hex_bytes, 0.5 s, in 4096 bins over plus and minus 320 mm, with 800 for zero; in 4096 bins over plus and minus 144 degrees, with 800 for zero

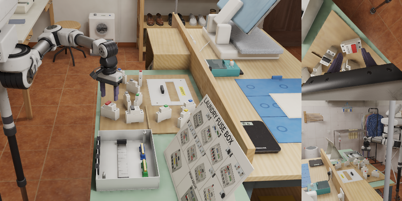R -155 762 1348, 1 100 1, -88 0 48, 57. Base. Camera 881, 2 50 87, 100 -4 0

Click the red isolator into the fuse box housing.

8117FB8A88008008007AF800800800
